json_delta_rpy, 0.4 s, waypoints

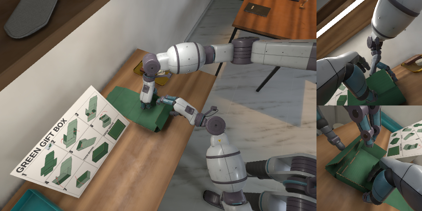R 700 -120 23, -1 -23 -97, 4 97 -23, 41, tips 21 20 153, 30 78 151, 6 84 151. L 582 -78 115, 75 0 -66, -66 0 -75, 80, tips 22 -7 154, 30 -108 155, 6 -108 154. Base. Camera 415 285 830, 26 -43 -87, -89 -46 -3

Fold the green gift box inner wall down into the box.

{"right": {"position": {"x": -1.3, "y": -2.1, "z": -16.8}, "rotation": {"roll": -1.4, "pitch": 0.3, "yaw": 0.1}, "grip": 0.39, "thumb": {"thumb_x": 0.3, "thumb_y": 4.0, "thumb_z": -0.1}, "index": {"index_x": 0.1, "index_y": 10.6, "index_z": 3.1}, "middle": {"middle_x": -0.8, "middle_y": 7.4, "middle_z": 3.2}}, "left": {"position": {"x": -31.2, "y": 13.3, "z": -21.1}, "rotation": {"roll": -0.1, "pitch": -1.2, "yaw": 0.0}, "grip": 0.65, "thumb": {"thumb_x": -0.3, "thumb_y": -2.3, "thumb_z": 0.0}, "index": {"index_x": -0.1, "index_y": -0.2, "index_z": 0.0}, "middle": {"middle_x": 0.0, "middle_y": -0.1, "middle_z": 0.0}}}
